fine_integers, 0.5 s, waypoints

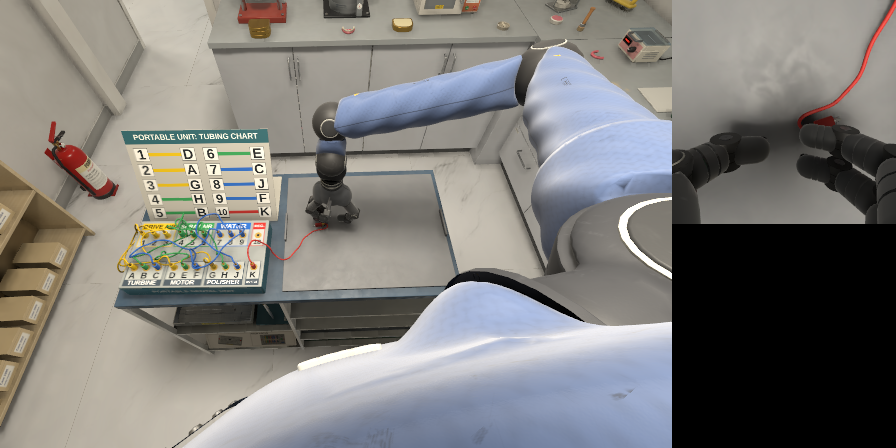R 612 -258 56, 0 -1 -100, 62 78 -1, 24, tips 0 -24 159, 15 23 160, -15 23 160. Base. Head -25 58. Camera 119 -37 905, 47 -22 -85, -43 -90 0
61191,-25783,5597,10393,29625,-153,2422,0,-2406,15850,1517,2265,16007,-1517,2267,16024,0,0,0,-4414,10167

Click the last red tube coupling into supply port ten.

61288,-25863,5519,19938,24268,-165,2451,0,-2421,15855,1517,2303,16024,-1517,2274,16035,4,-2,0,-4394,10165
